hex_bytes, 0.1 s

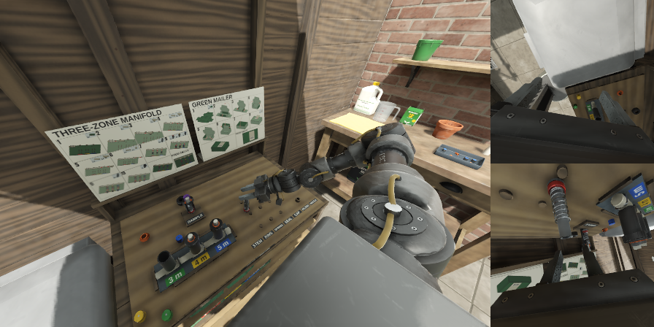R -10 555 466, -86 50 12, -13 0 -99, 37. L -523 346 -23, 0 100 0, -7 0 100, 110. Base. Camera 691, 0 64 77, 100 0 0

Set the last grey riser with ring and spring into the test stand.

7DB8017E9800800800A96800800800800800800000800800800
